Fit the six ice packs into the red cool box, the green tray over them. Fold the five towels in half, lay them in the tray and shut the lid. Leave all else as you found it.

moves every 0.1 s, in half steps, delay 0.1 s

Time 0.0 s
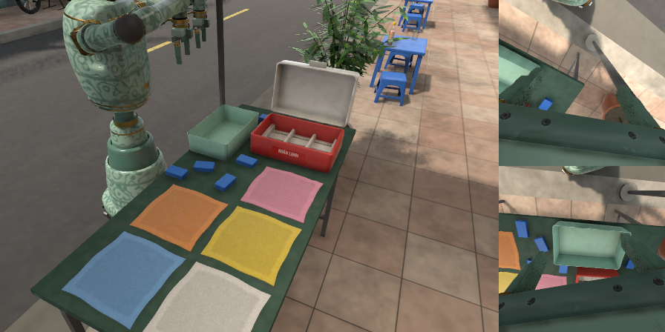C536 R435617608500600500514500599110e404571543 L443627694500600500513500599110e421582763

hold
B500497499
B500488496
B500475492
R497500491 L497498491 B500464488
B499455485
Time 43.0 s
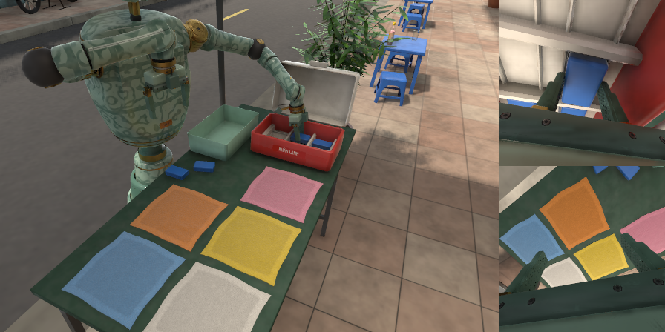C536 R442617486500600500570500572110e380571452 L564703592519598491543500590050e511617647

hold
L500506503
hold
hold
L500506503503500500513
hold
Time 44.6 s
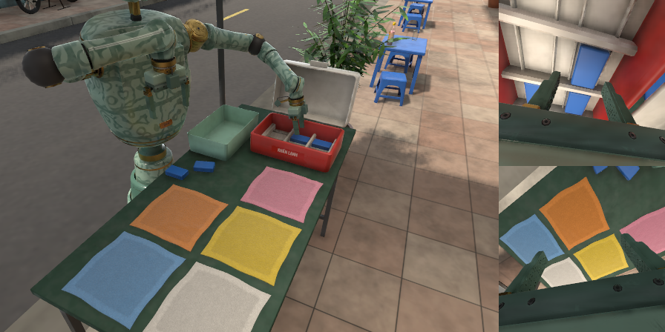C536 R442617486500600500570500572110e380571452 L562690590519598491543500590063e511612650

L454428463500510500500
L439446456501520501500
L426468451501528501500
L424486451500534500500
L425494453500536500500
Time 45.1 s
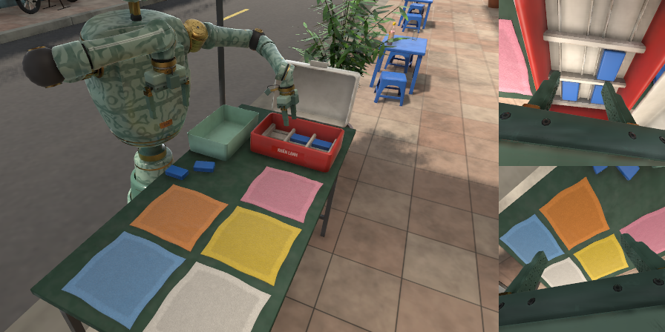C536 R442617486499600500570501572110e380571452 L547676579518598488557499582063e511607652

L428494456499536501500
L433496461500536503500
L439498467501536501500
L446498472500534500500
L450498476500534500500
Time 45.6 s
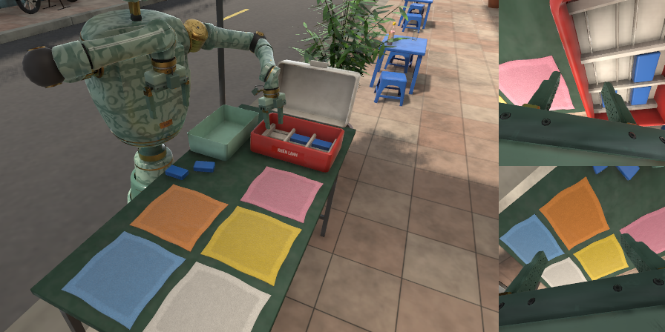C536 R442617486500600500570501572110e380571452 L529674569513598483581499559063e512610650

L452500479500536500500
L455500482500536500500
L457500483500534503500
L458500485500534503500
L459502486500534500500
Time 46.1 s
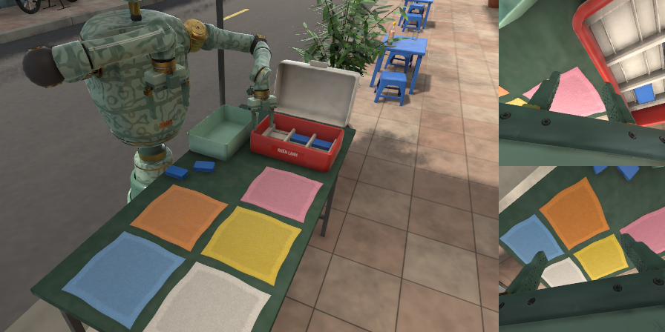C536 R442617486500600500570500572110e380571452 L517674564506598480595500530063e513612647

L461502488500534500500
L462500486500536500500
L461500485500536500500
L459500486500534500500
L464500488500532500500
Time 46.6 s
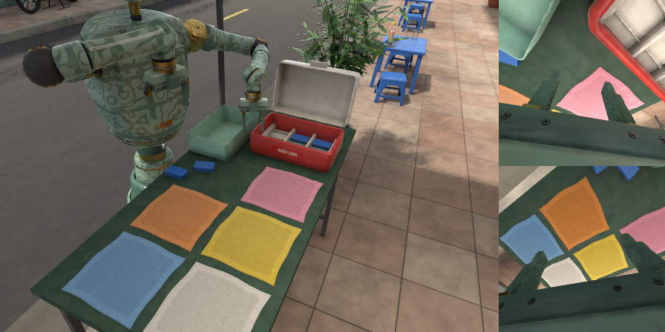C536 R442617486500600500570500572110e380571452 L507675560500598479600500498063e514615644

L478500494500520500500
hold
L497500500
hold
L496500498500502500500
L483500494500514500500
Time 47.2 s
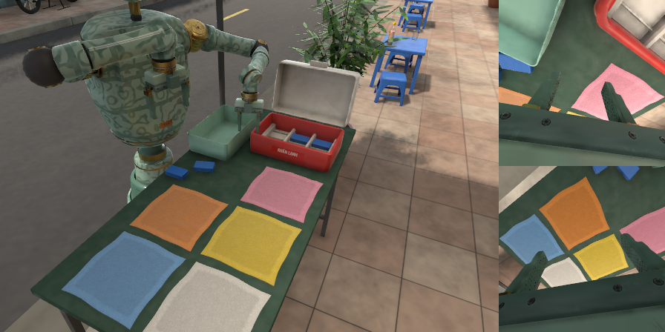C536 R442617486500600500570500572110e380571452 L503675559497598479599500486063e514617642

L469500491500528500500
L462500489500534500500
L461500488500536500500
L459502486500536500500
L459502486500534500500
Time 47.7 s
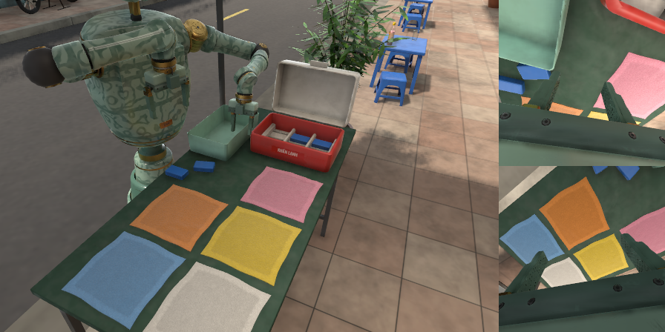C536 R442617486500600500570500572110e380571452 L494675556492598481592500460063e515619638

L461500488500534500500
L461500488500536500500
L461500488500536500500
L461500488500534500500
L461500488500534500500
